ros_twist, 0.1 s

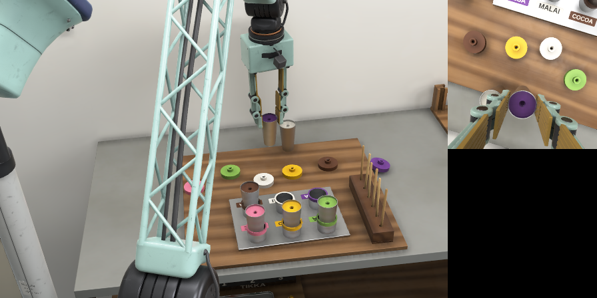R 803 1 147, 2 1 -100, -51 86 0, 45. Base. Camera -603 -329 1047, 78 26 -57, 27 -96 -7

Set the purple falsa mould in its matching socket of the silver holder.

twist: {linear: {x: -0.162, y: -0.143, z: 0.004}, angular: {x: -0.07, y: -0.01, z: -0.15}}
gripper: {position: 0.041}
cmd_vel: {linear: {x: 0.000, y: 0.000}, angular: {z: 0.00}}
